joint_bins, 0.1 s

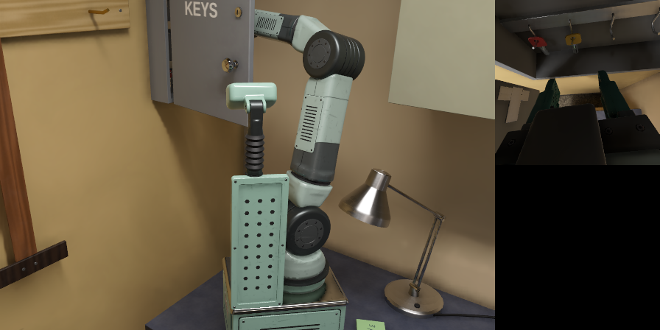R joints 76 15 105 91 4 52 -27, 443 160 627, 45 53 -72, 76 -65 1, 58. Camera -895 220 877, 92 -14 -36, -14 -99 2

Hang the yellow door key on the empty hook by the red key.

142 134 144 134 121 128 133 190
